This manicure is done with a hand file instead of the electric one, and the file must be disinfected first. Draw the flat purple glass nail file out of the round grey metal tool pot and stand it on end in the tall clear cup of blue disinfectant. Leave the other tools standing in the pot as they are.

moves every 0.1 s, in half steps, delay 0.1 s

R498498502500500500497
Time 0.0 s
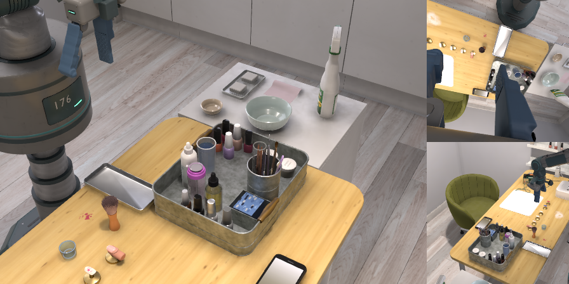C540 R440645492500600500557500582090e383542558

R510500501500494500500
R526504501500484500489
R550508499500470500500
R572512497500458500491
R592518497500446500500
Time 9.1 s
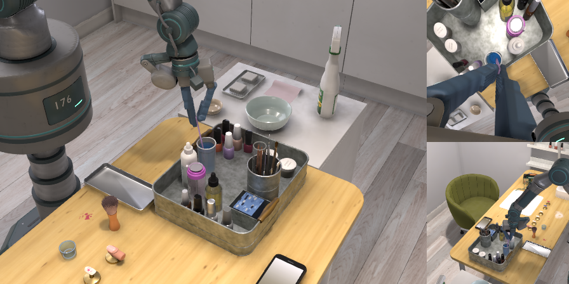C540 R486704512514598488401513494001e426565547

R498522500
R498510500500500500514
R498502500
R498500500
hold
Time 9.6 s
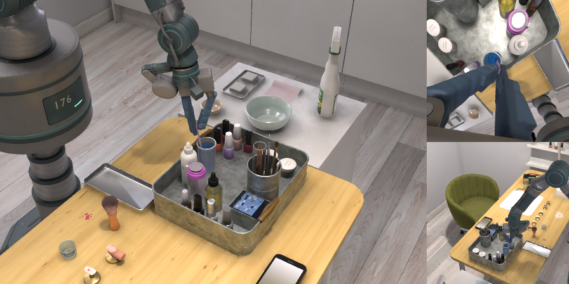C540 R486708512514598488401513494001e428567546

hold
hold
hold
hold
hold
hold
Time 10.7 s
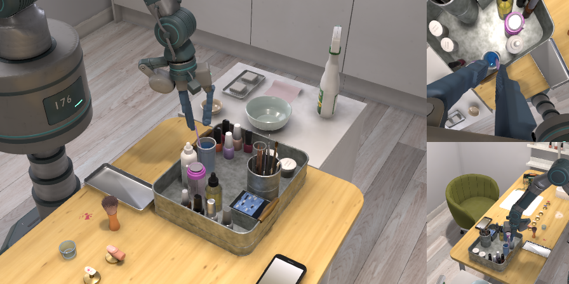C540 R484701512514598488401514494020e422562548

R486426499500500500540
R488430499500500500540
R490440499500500502538
R492456499
R496472500
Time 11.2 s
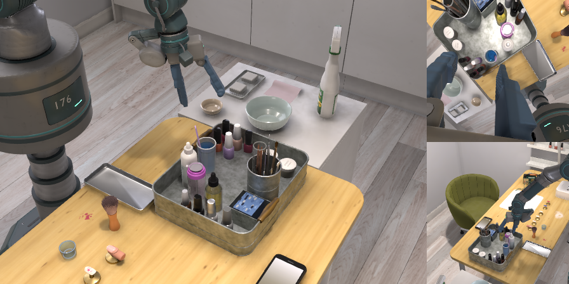C540 R480684512514598488401513494090e412554553

R498486500
hold
hold
hold
hold
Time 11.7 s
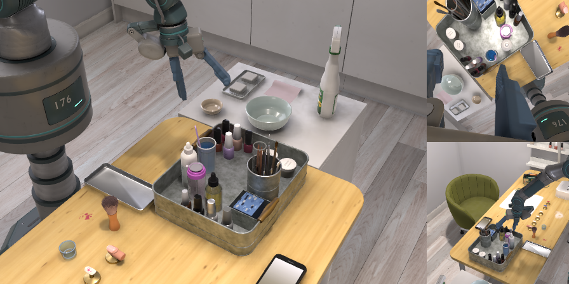C540 R480681512514598488401513494090e411553553

hold
hold
hold
hold
hold
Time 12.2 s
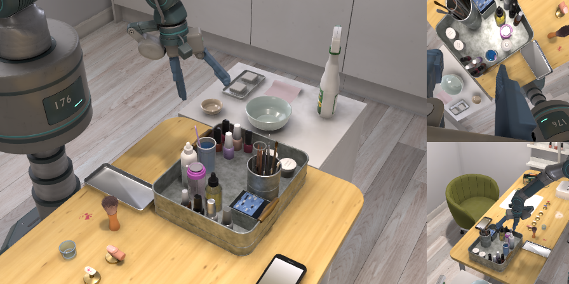C540 R480681512514598488401513494090e411553553

done
